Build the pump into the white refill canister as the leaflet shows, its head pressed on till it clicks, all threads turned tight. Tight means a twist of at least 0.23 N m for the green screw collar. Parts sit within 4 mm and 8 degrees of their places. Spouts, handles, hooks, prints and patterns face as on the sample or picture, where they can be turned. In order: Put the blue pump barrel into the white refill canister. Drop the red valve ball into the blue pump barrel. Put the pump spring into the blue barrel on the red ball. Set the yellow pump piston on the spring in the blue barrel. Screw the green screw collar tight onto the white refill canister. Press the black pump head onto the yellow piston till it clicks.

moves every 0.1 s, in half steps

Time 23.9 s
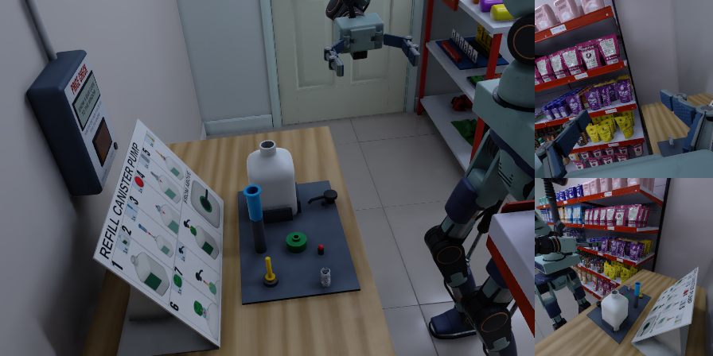C537 R543607469510507401401499490138e598539537

R500500500500500500460
R493504498502504499460
R481510493506510498460
R460524487511518494460
R439536480516530491460
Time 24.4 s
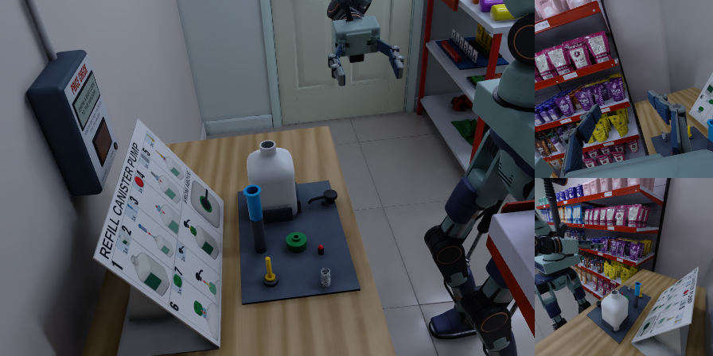C537 R537611467500513401400502500092e598538535

R423544474520538490460
R416550472522544491470
R411554472524546490500
R407554473526548490500
R407552473525548488500
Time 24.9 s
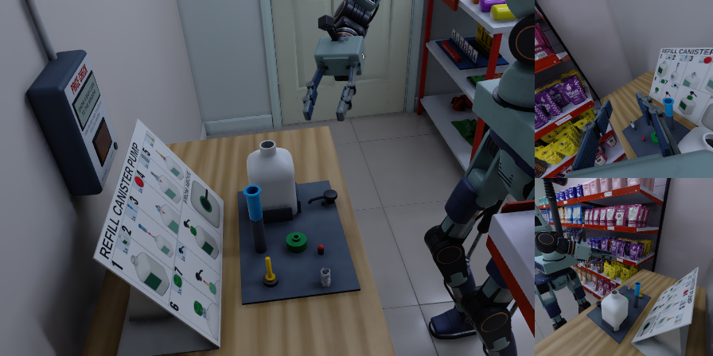C537 R513624460464534413409508540055e596535527

R409552472525548488500
R412552473526546490500
R410552474526546490500
R412550475524546490500
R419548475522544489500
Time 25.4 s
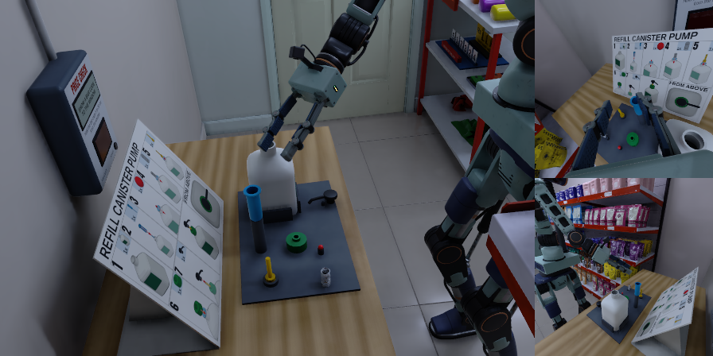C537 R489638453439555443434504575055e589535516

R438536482518536490500
R458522488513524494500
R477510495508514499500
R491502499504506501500
hold
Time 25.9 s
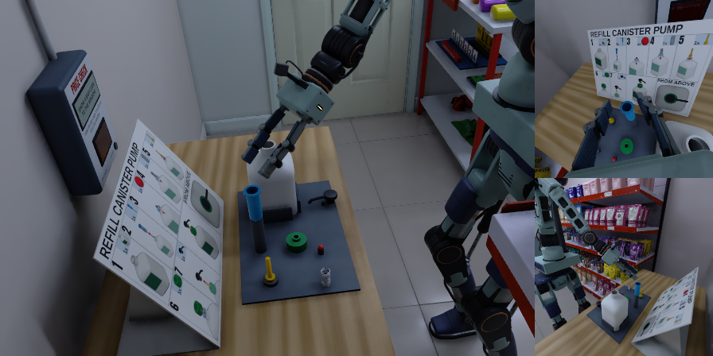C537 R481643450434562457446500584055e584536503

hold
hold
hold
hold
hold
R503510501
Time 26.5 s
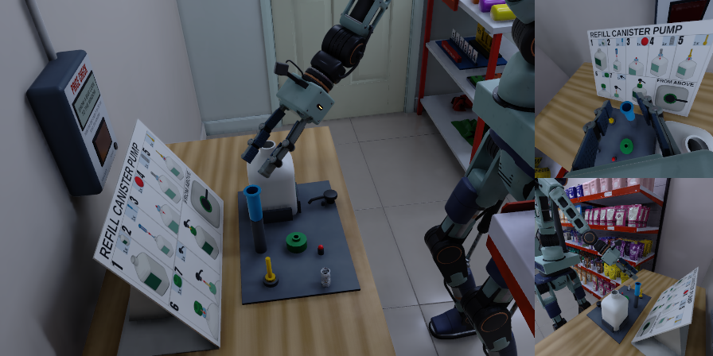C537 R481643450434562458446500584055e585536502

R503522501
R494536495
R486542488
R481538487
R484528488
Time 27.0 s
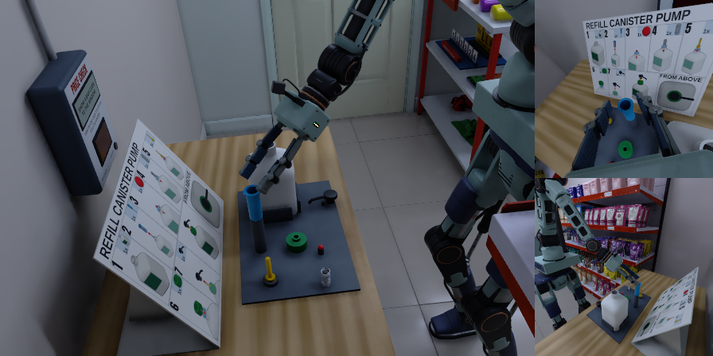C537 R479652448434562458446500584055e578541498

R489520493
R494518495
hold
hold
hold
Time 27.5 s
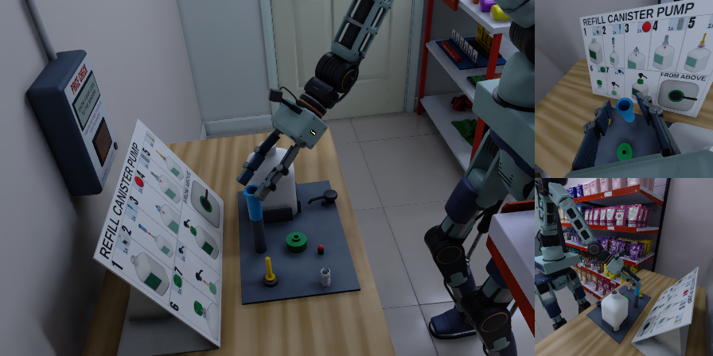C537 R478655447434562458446500584055e575543497

R499500498500500500477
hold
R500500500
hold
hold
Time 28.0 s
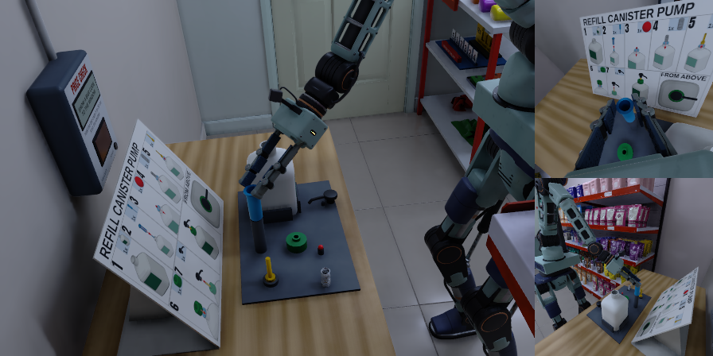C537 R478655447434562458446500584037e575543497

hold
R500500500500500500494
hold
hold
R500486500
R500468500
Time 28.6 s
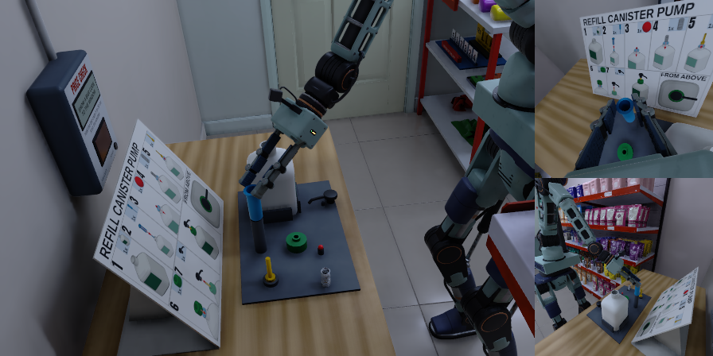C537 R477654447434562458446500584036e576543497

R500440500
R500418500
R500402500e546470559
R501398502
R502400514500502500500
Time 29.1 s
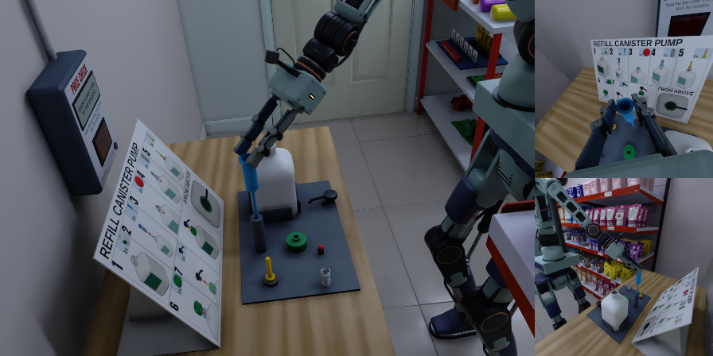C537 R478632447434562458446500584036e587535508

R505402530500504500500
R513416555498508501500
R518432576498512501500
R521448586498514501500
R522460590500516500500
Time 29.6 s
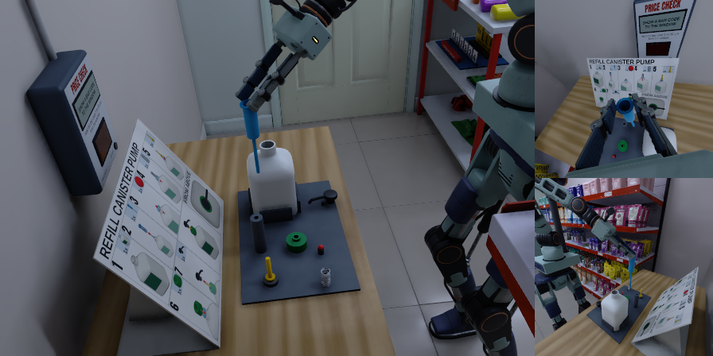C537 R481612461430562464454499589036e602532526

R520474590499516498500
R520484584499514498500
R514494565498510501500
R509500541500506500500
R504504518
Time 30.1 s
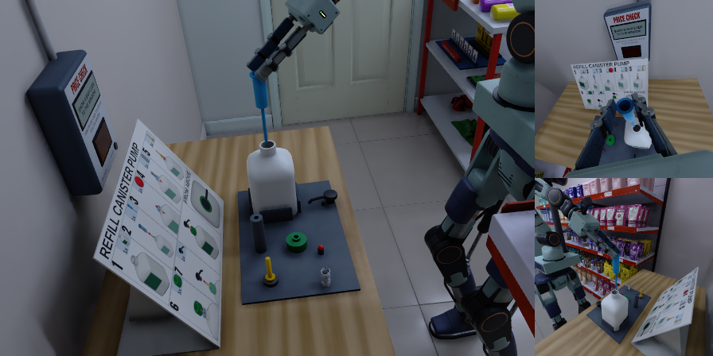C537 R486606483426562472465500594036e613531533

hold
hold
hold
hold
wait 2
R500512500
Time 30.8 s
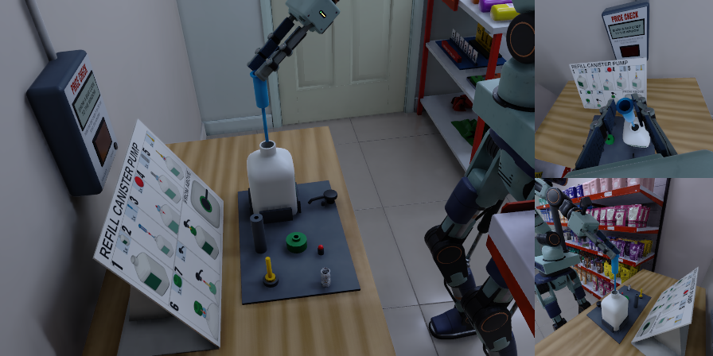C537 R486607484426562473465500594036e614531533

R501530502
R500558500
R500580500
R500586500498502501500
R502580499e459494436
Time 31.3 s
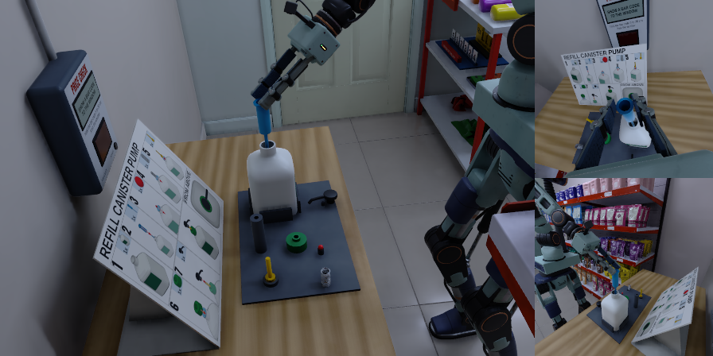C537 R486626484426561472465501594036e606529523

R501556502
R499538504
R501532504502500499500
R503536501
R503552501
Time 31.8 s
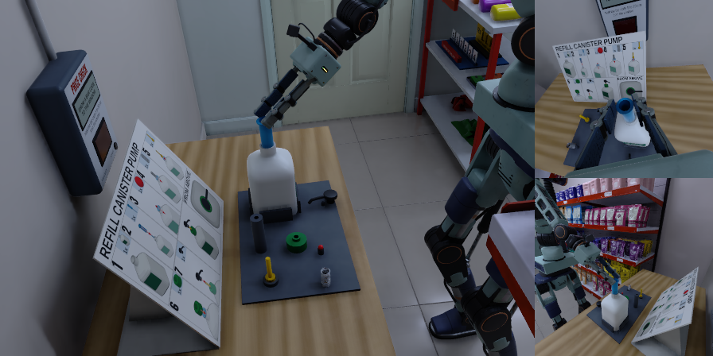C537 R486637484426562473465500594036e599530516

R499558498
R500552500
R500540500
R500528500
R500520500
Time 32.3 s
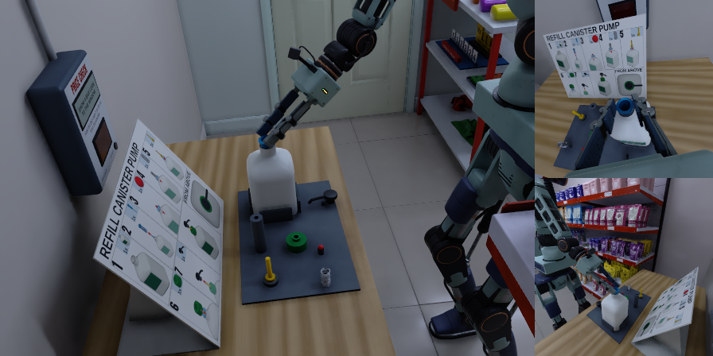C537 R486649484426562473466500594036e589535514

hold
hold
R499500498
hold
R500500500500500500513
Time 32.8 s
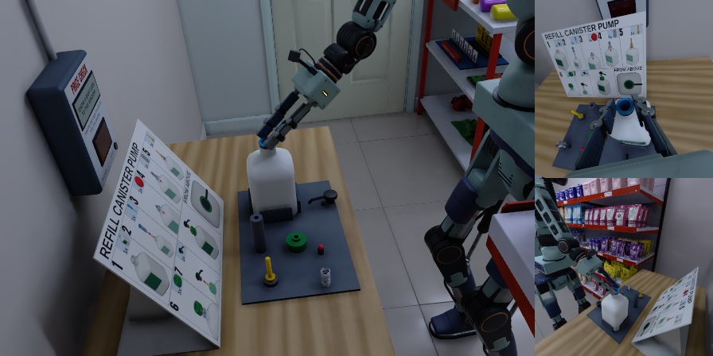C537 R486650484426562473466500594036e588535513

hold
hold
hold
hold
hold
R500488500
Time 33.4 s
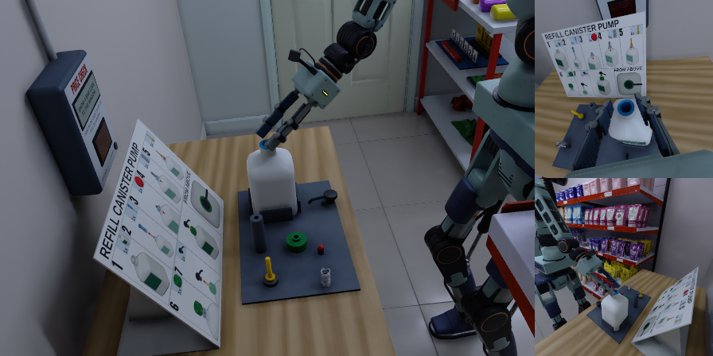C537 R486650484426562473466500594049e589535513

R503476495500500500480
R519476473500496500500
R537488451500490500500
R550512434499486498500
R552534427501486497500e491502478
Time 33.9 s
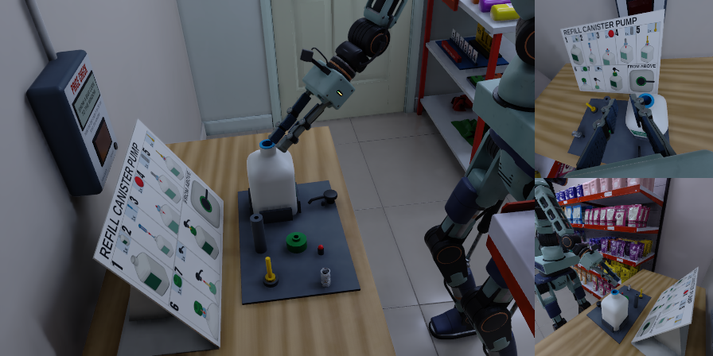C537 R495648473429562468459500591029e593532510

R550550427501486497500e473512475
R550562432501484497500e462518466
R546570439501484497500e449528466
R541576443501484497500
R538582448501484497500
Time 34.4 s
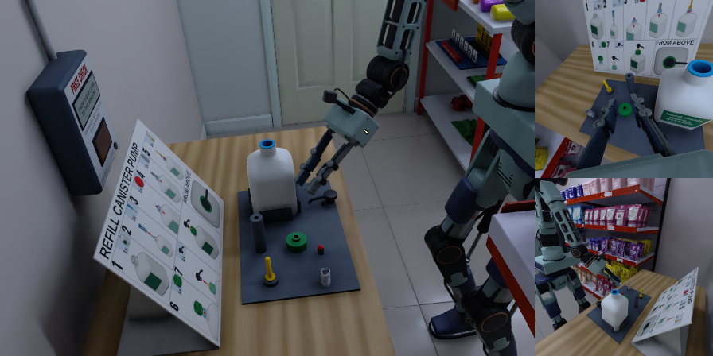C537 R506664457435564460447500585029e582538502

R535582451501486497500
R534580454501486497500
R531570459501486497500
R521550472
R515532481499494498500
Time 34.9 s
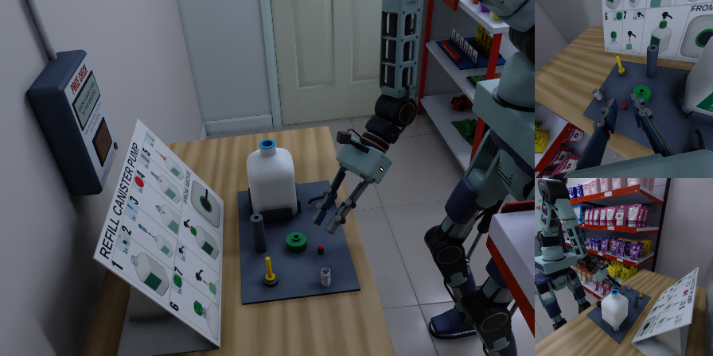C537 R514684445441565453438500578029e567552495

R508514491
hold
R500500500
hold
hold
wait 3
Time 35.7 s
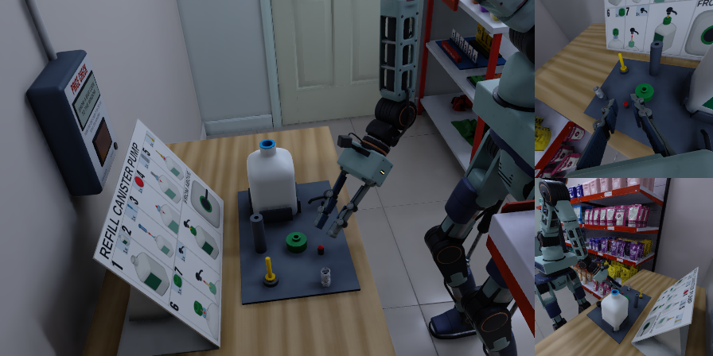C537 R515685444442566452437500577029e565553495

R494510494
R488522487
R483530485
R483532486e477532493
R489528491e479530494
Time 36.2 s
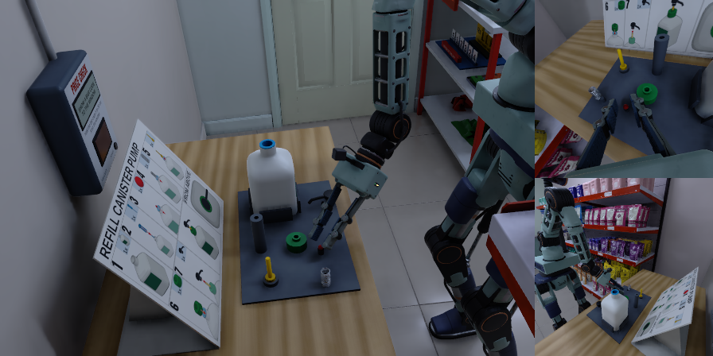C537 R512691441442566452436501577029e561559493

R494522494e486522494
R497512497e492512496
Re497504499
hold
R500500500501500502480
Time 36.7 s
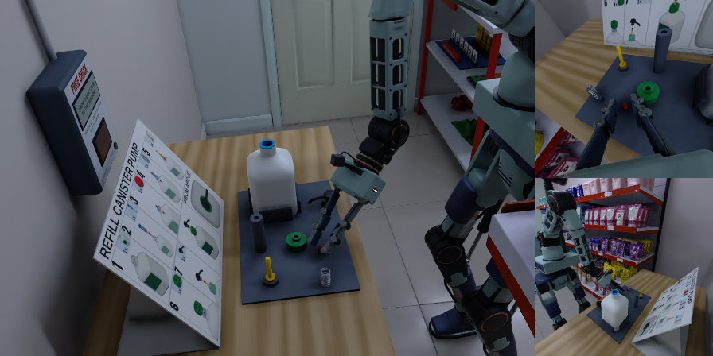C537 R511694440442566452436500577029e559562492

hold
hold
R501500502
R501500502499500498497
hold
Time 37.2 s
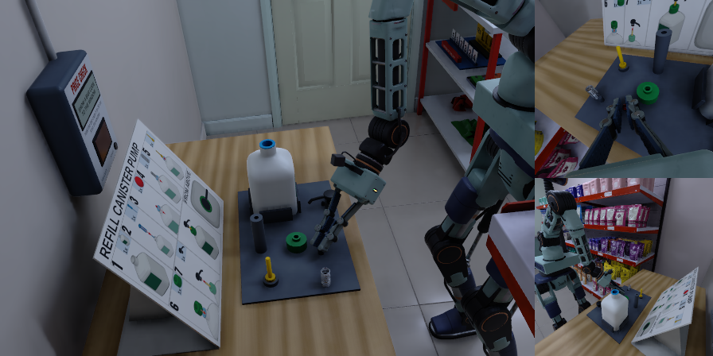C537 R511694440442566452436500577011e559562492

hold
R500488500
R499470503
R493444511501504502500
R487428525502506499500
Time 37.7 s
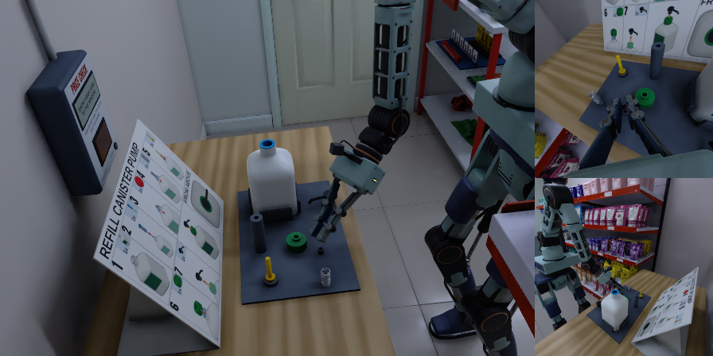C537 R510686442441566453438500578010e563556493

R479420538500510500500
R471418549500512500500e564434515
R468418552500514500500
R468418552500514500500
R466416557500514500500
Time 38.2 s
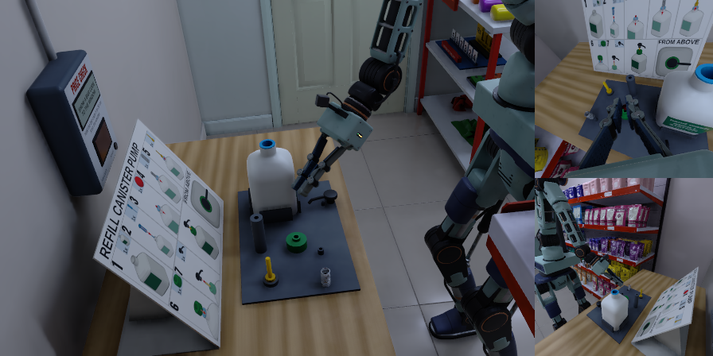C537 R502663456436566461448500585010e580539498

R468422556500514500500
R462424560500514500500
R462434565500514500500
R455450575500516500500
R453474578500516500500e507502536
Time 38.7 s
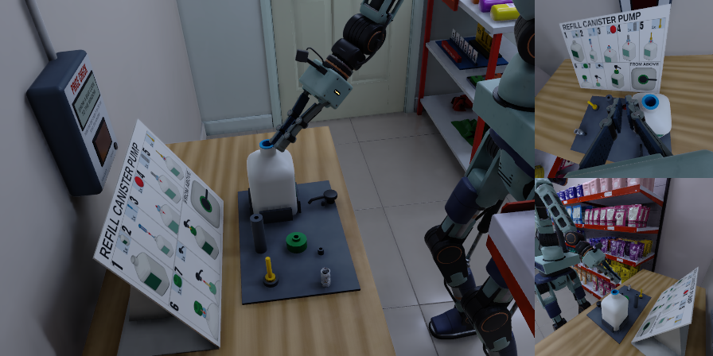C537 R493646472432566469459500591010e594531506

R457496570501514502500e491510530
R471514553501510502500e481514519
R485522526e478512505
R493520511e482510497
R499514503
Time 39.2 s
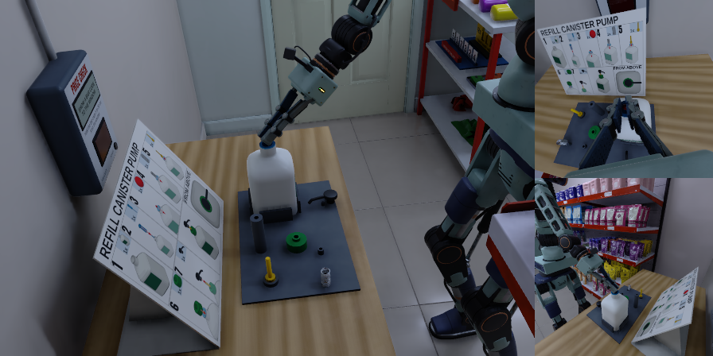C537 R486649484429566474466500594010e590534511

hold
R503500501
hold
R500500500500500500509
hold
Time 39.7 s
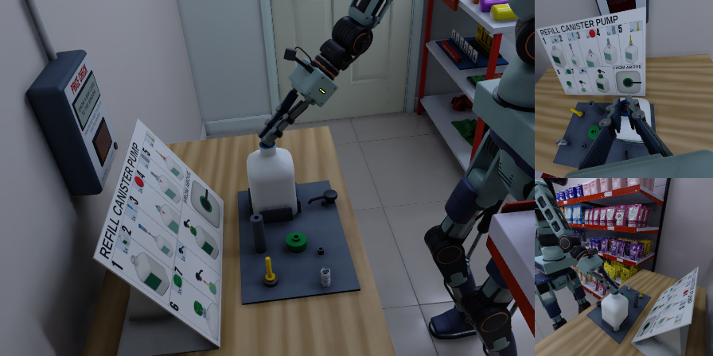C537 R486650484429566474466499594016e589534511

hold
hold
hold
hold
R502486499
R504476492498500501518
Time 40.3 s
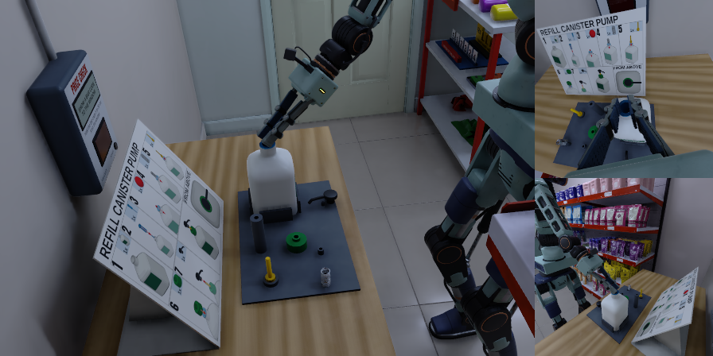C537 R486649484429566474466499594020e590534511

R516480470498494501500
R527496439500488500500
R532512423500486500500
R539528412500482500500
R539540412500480500500
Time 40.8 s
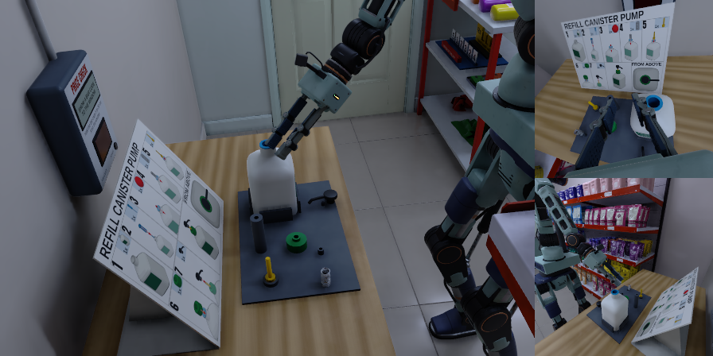C537 R493649468432565466456500590038e591532505

R539544416500482500500
R537548419498482501500
R538554421498482501500e456528474
R536558421500482500500e454534473
R536560421500482500500
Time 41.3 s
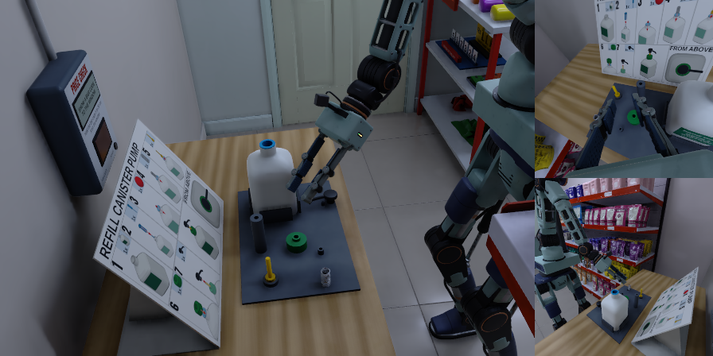C537 R503663445439565455441500581038e581539496

R535558424500482500500
R535558424500482500500
R533556426498482501500
R530548436498484501500
R523534453500488500500
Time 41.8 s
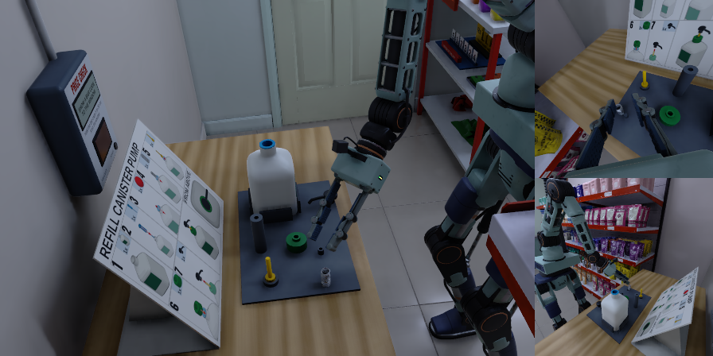C537 R512678425446564445429500570038e569550486

R514520470500494500500
R506510486
R503504497
hold
hold
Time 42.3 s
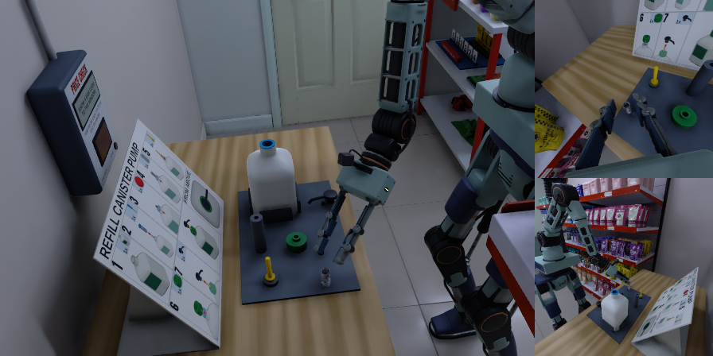C537 R514681421448564444427500568038e568553483

hold
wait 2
R494512495
R491524492
R490530488
R490532488500498500500
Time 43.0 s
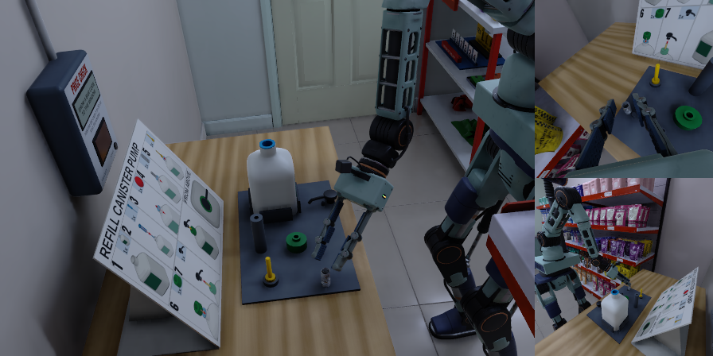C537 R513685420448564444427500568038e565556481

R491528492e479528498
R492522496e485520499
R497512499e493512498
Re497504499
hold
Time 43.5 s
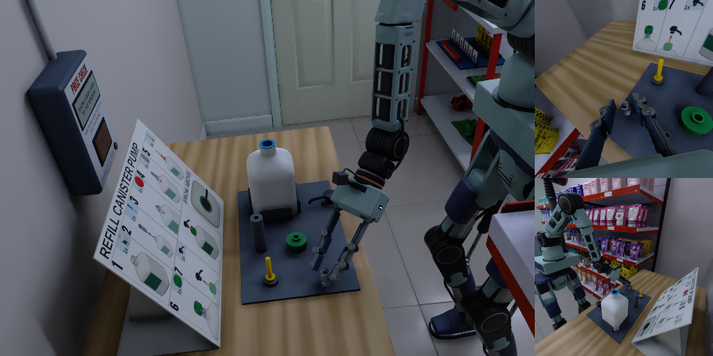C537 R511690418448564443426500567038e562561480

R500500500500500500479
hold
hold
hold
hold
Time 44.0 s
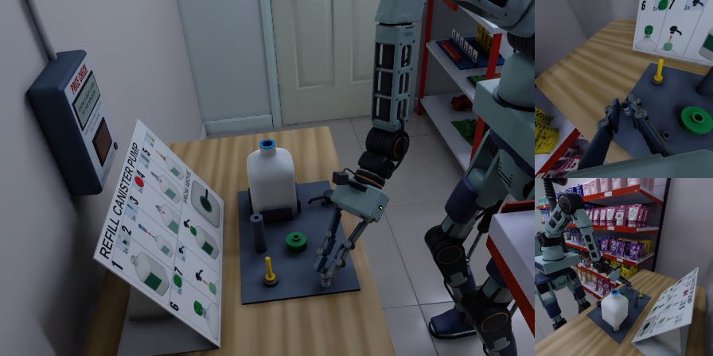C537 R511690418448564443426500567019e561561480

hold
R500500500500502500496
hold
R500500500500500500500
hold
hold
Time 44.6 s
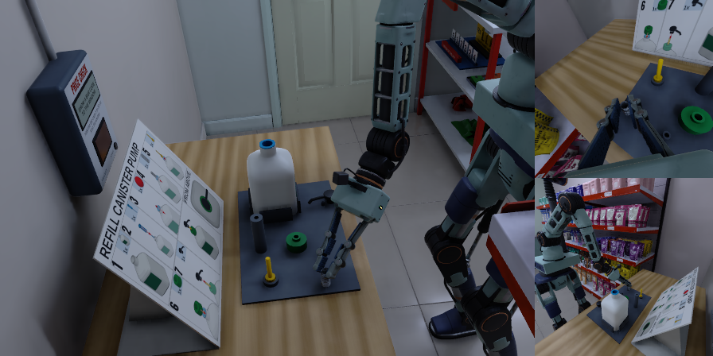C537 R511690418448564444426500568019e561561480

hold
hold
R500488500
R501470502
R497446511500502500500
R491428524500504500500
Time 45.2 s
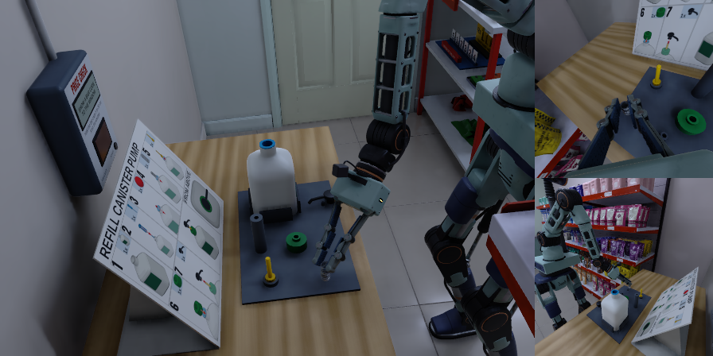C537 R511684419448564444427500568019e565556482

R482424543500510500500e555436520
R475428560500514500500e554440525
R473434567500516500500
R471434574500516500500
R470434572500516500500
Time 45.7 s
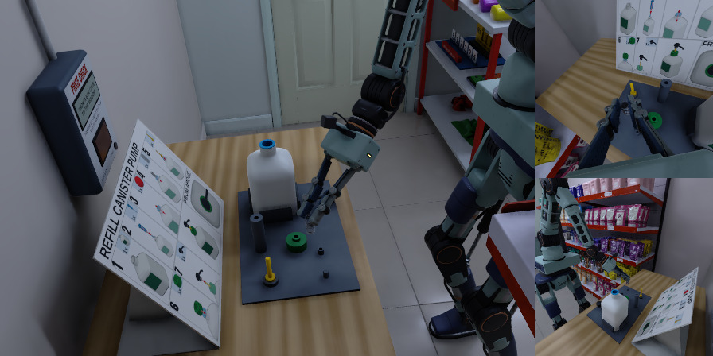C537 R505666433442564450435500576019e579540490

R472434570500516500500
R472436570500516500500
R471436574500516500500
R468442577500518500500
R467450582500518500500
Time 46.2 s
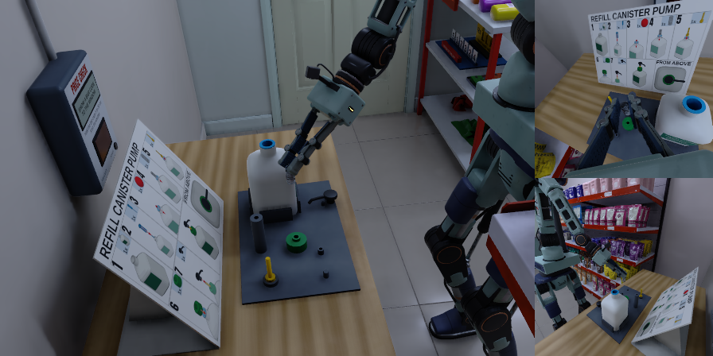C537 R498648453435564459447500585019e593531500

R465460587500518500500e527490538
R463468589500518500500e517496539
R466480586500516500500e508500533
R468490579501514502500e500504527
R476498558501510502500
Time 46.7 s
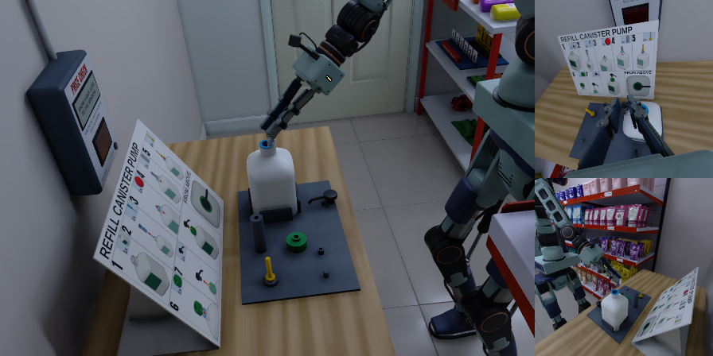C537 R488640479429564471462500593019e597530509

R484500536500508500500
R493500517
hold
hold
hold
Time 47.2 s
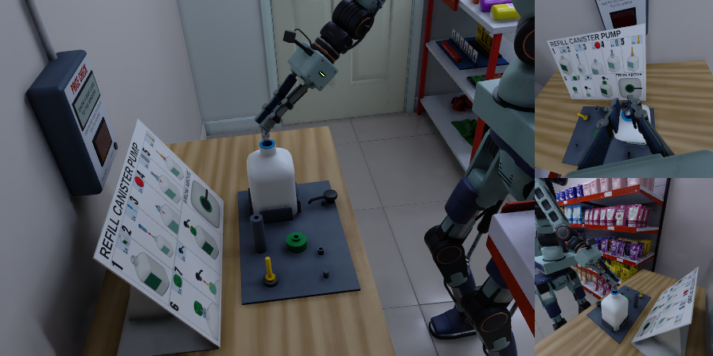C537 R486639484428564474466500594019e596531511

hold
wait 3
R500508500
R501516502
R501518502
R502518499
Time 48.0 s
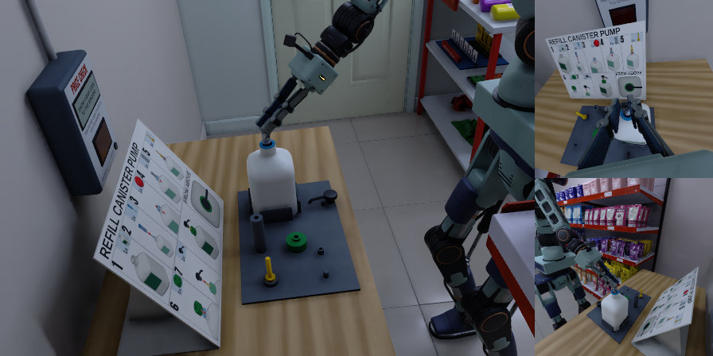C537 R486642484428564473466500594019e594531510

R500524500
R499528498
R500528500
R501522502
hold
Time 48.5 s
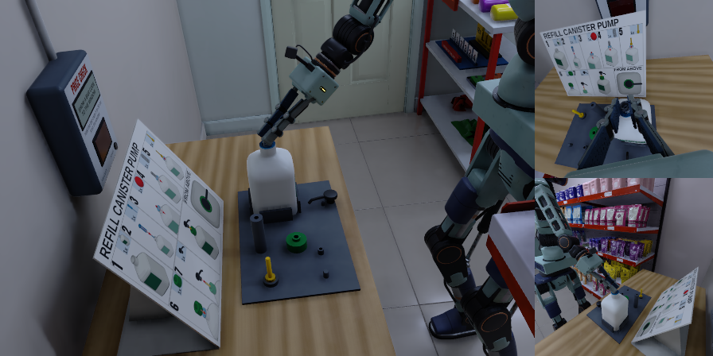C537 R486649484428564474466500594019e589534509

R500504500
hold
hold
R500500500500500500515
hold
hold
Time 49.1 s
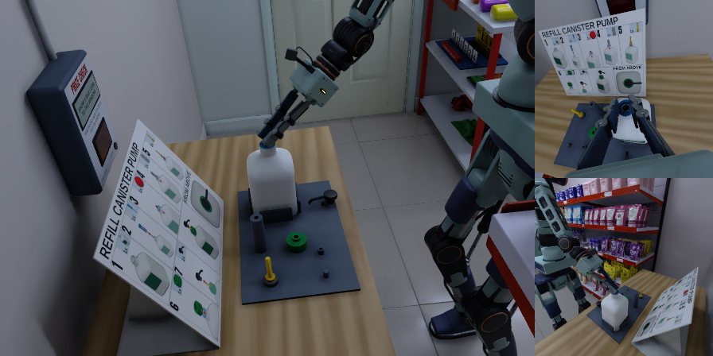C537 R486650484428564474466500594028e589534509

hold
hold
hold
R500486500
R500476494500500500493
R500480468501494502500
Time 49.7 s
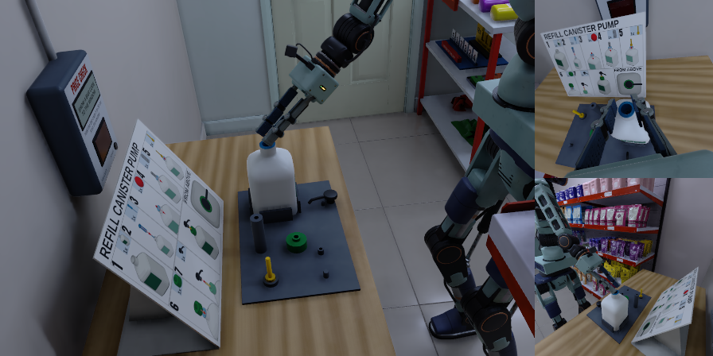C537 R486647484428564474466500594034e591533509

R499496437501490502500
R499516416500486500500
R500532408498484501500
R500542408499484503500
R500544408499484503500
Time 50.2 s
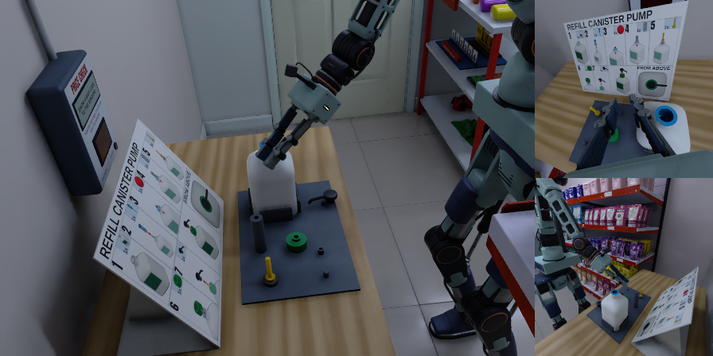C537 R486651465431564465455500589027e584536501

R501548410499484503500
R501552416501484502500e451538471
R499554412498482501500e449544472
R501552416498484501500e454546466
R502552422499486503500
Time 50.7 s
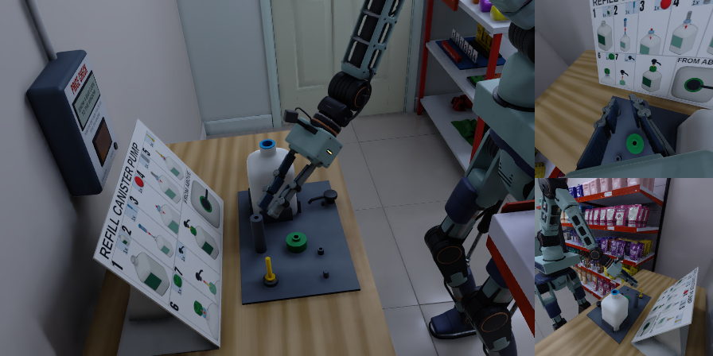C537 R485666438437562453441500581027e571547491

R500546429499486503500
R501532449500490500500
R500520468500494500500
R501508485
hold
